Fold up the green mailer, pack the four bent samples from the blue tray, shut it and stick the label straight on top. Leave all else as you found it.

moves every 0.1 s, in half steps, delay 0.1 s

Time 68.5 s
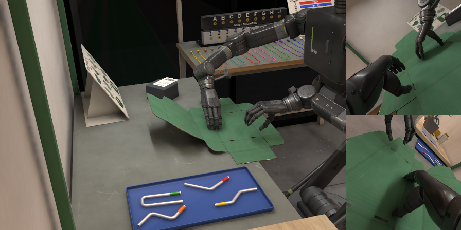C526 R533696630500600496519496402096t515487622i521605624m504606625r487607622l472604602e568640717 L569685596447585499585553501050t515486624i521421626m504420626r487420621l473418609e657666529

R460518491
R456516491503498499500t496505501
R456514491503498499500
R458512492t495505501
R471512496502498501500m498497501
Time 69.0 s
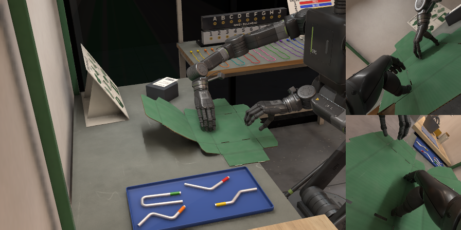C526 R525696627501600497521497402096t517489623i521606624m503608625r487607621l472604602e566640709 L569685596447585499585553501050t515486624i521421626m504420626r487420621l473418609e657666529

Rt496504501m498496501
R495514502t496504501
Rm499495501
hold
Rm499495501
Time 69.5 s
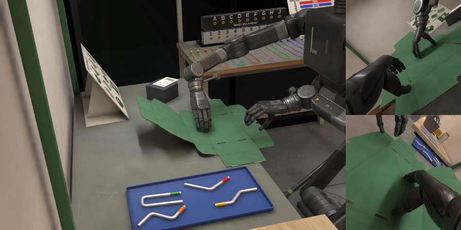C526 R522696626500600497522497402096t516490623i521606624m503608625r487607621l472604602e566639705 L569685596447585499585553501050t515486624i521421626m504420626r487420621l473418609e657666529

Rm499494501
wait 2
Rm499493501
R501496503t496504501
R509486504
R527482508t497503500
R565488512503502499500t501497500m501502500
R581500515503504499500t503495499m501504499
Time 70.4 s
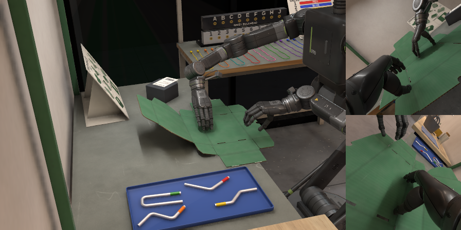C526 R525694627500600498522498402095t511494624i521606624m502601626r487607621l472604602e566639708 L568686596447585499585553501050t515486624i521421626m504420626r487420621l473418609e657666529

R559516510t503495499m501504499
R524524505
R503518499t501499500
Rm501502501
R502512501503500499500
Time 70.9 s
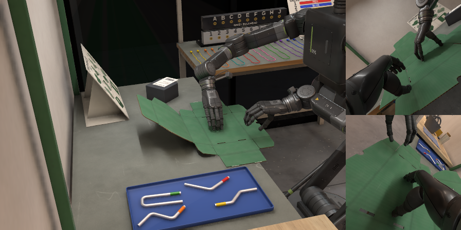C526 R534696628500600498520498402096t515488623i521606624m504604624r487607621l472604602e568641716 L569685596447585499585553501050t515486624i521421626m504420626r487420621l473418609e657666529

Rm500503501
Rm500504501
R502514501
R502520501
R502524501m500505500
R502526501m499505500
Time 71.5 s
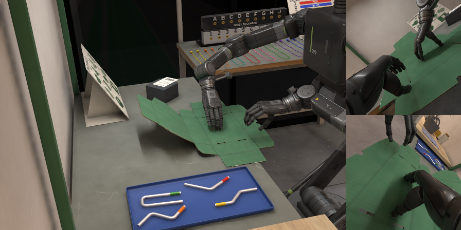C526 R534696628500600497519497402096t515488623i521606624m505604625r487607621l472604602e568641717 L569685596447585499585553501050t515486624i521421626m504420626r487420621l473418609e657666529

R502528501m499506500
R502530501
hold
R502532501m498507500
Rt501501500
Rm498508500
hold
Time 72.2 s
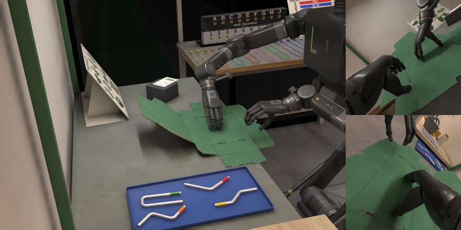C526 R534696628500600496519496402096t515487623i521606624m505604625r487607621l472604602e568642717 L569685596447585499585553501050t515486624i521421626m504420626r487420621l473418609e657666529

Rm498509500
Rt501502501
Rt501503501m498510500
hold
Rm497510500
Rt501504501m497510500
Rm497509499
Rt501505501
hold
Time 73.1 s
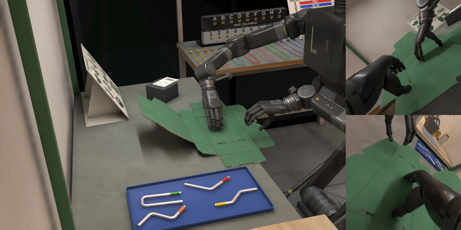C526 R534697628500600497520497402096t515486622i521606624m503612625r487607621l472604602e568642716 L569685596447585499585553501050t515486624i521421626m504420626r487420621l473418609e657666529

Rm499501501
Rm499500501
R504530502m500498501
Rm500497502
Rm500495502
Rm500494502
Rm500493502
Rm501492502
Rt500506501m501491503
Rm501489503
R503532503t500506501m501488503
Rm501487503
Rm501486503
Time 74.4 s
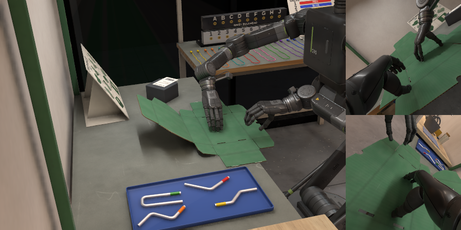C526 R534697628499600497519497402096t515486622i521606624m503612624r487607621l472604602e568641716 L569685596447585499585553501050t515486624i521421626m504420626r487420621l473418609e657666529

Rm501485503
Rm501484503
Rm501483503
Rm501482503
hold
Rt499507502m502481504
Rm502480504
Rm502479504
Rt499508502
Rm502479503
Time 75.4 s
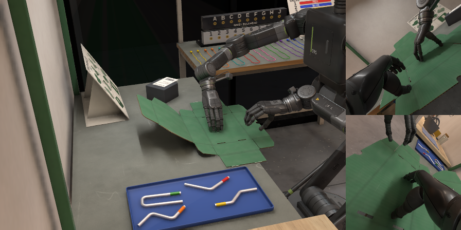C526 R534697627500600496519496402096t515484621i521606624m504609625r487607621l472604602e568642716 L569685596447585499585553501050t515486624i521421626m504420626r487420621l473418609e657666529

hold
Rt498508502m502478503
Rm502477503
hold
Rm502476503
Rm502476502
hold
Rm502475502
hold
Rm501476502
Rm501476502
hold
hold
hold
Rt498508502m501477503
hold
hold
hold
Rm501479502
hold
hold
Rm501480502
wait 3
Rm501481502
Rt499508501
hold
R500512509t499508502 L499488473499510493500
R500486509t498508502m501481503 L503472435499520484500
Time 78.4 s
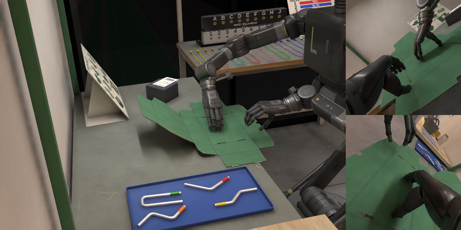C526 R534696627500600496519496402096t514486622i521606624m504605625r487607621l472604602e568642716 L569685596447585499585553501050t515486624i521421626m504420626r487420621l473418609e657666529

R505474504507510499500t500505502 L508456405497528477500
R511474496504526500500t501499501m501490501 L514452398499532473500
R515482491502534501500t502497500m500512498 L508454405498530475500
R516488494502534501500t502496499m499518497 L498460413496528480500
R514490493502532501500m499516497 L486466421495526482500
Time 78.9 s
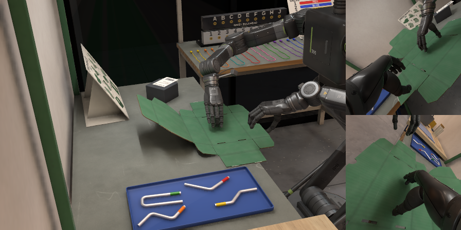C526 R536692627500600499503499400095t514490624i521606624m505594627r487607621l472604602e568639719 L571676574466594507591535479051t515486624i521421626m504420626r487420621l473418609e666635512

R511490494500530500500m499508499e499484513 L477468421495524482500
R511492494500530500500 L470470420495522482500
R514492493500532500500m500501500 L468472417494524484500
R517490492500534500500 L466470412493530481500
R517488492500538500500 L470470422494528484500
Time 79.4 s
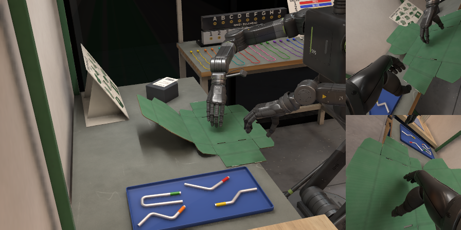C526 R539690625500600500477500403096t515488623i521606624m504606626r487607621l472604602e568636722 L565669553481598508589521459051t515486624i521421626m504420626r487420621l473418609e667623509

R517488492502540501500 L482478457496518489500
R518490490502540501500
R519488491500540500500
R519488491500540500500
R518488490500540500500
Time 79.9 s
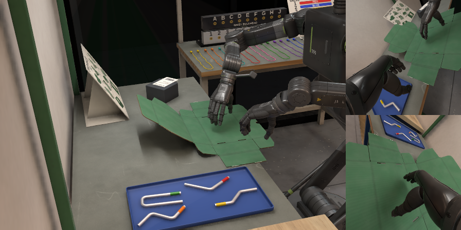C526 R543688622500600501446501416096t515488623i521606624m504606625r487607621l472604602e568637721 L562666545488599508585514450051t515486624i521421626m504420626r487420621l473418609e662624509

R515492491502532501500
R508494497500520500500
R504496500500506500500e496494494
hold
hold
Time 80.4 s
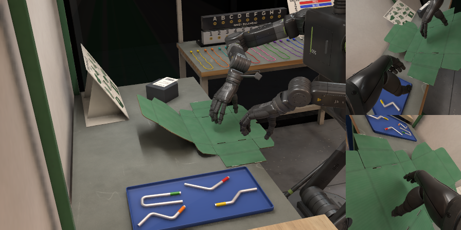C526 R545686621500600501431501427096t515488623i521606624m504606625r487607621l472604602e568639718 L562666545488599507585514450051t515486624i521421626m504420626r487420621l473418609e662624509

R501500503
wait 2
B508502500
B522505501
B535508502
B539509502
